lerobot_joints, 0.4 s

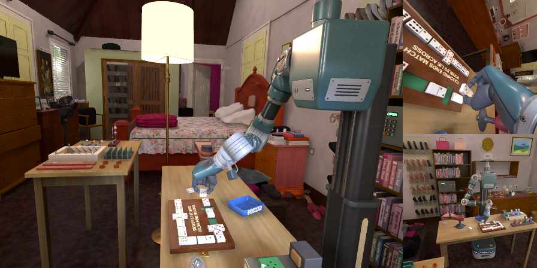R joints 14 26 -63 116 -20 -103 55, 379 -88 878, -2 -42 -91, 100 -8 1, 10, tips 15 29 124, 15 64 125, 7 44 64, -10 42 57, -22 41 52. Torso joints 836. Base. Camera 411 699 1217, -2 -99 -17, -100 2 3
{"j1.pos": 14.2, "j2.pos": 26.4, "j3.pos": -63.2, "j4.pos": 116.0, "j5.pos": -20.0, "j6.pos": -102.9, "j7.pos": 54.8, "grip.pos": 11, "thumb_x.pos": 15.2, "thumb_y.pos": 28.8, "thumb_z.pos": 124.0, "index_x.pos": 15.4, "index_y.pos": 63.6, "index_z.pos": 125.3, "middle_x.pos": 6.9, "middle_y.pos": 44.3, "middle_z.pos": 64.0, "ring_x.pos": -10.1, "ring_y.pos": 42.0, "ring_z.pos": 57.4, "little_x.pos": -21.7, "little_y.pos": 40.8, "little_z.pos": 52.1, "t1.pos": 835.5, "forward.pos": 0.0, "left.pos": 0.0, "turn_left.pos": 0.0}

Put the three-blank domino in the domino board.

{"j1.pos": 14.6, "j2.pos": 18.4, "j3.pos": -71.2, "j4.pos": 110.4, "j5.pos": -24.5, "j6.pos": -101.0, "j7.pos": 53.2, "grip.pos": 0, "thumb_x.pos": 15.8, "thumb_y.pos": 36.1, "thumb_z.pos": 122.3, "index_x.pos": 16.3, "index_y.pos": 57.4, "index_z.pos": 123.6, "middle_x.pos": 6.8, "middle_y.pos": 44.3, "middle_z.pos": 63.9, "ring_x.pos": -10.6, "ring_y.pos": 41.5, "ring_z.pos": 57.9, "little_x.pos": -21.2, "little_y.pos": 40.4, "little_z.pos": 52.4, "t1.pos": 836.2, "forward.pos": 0.0, "left.pos": 0.0, "turn_left.pos": 0.0}
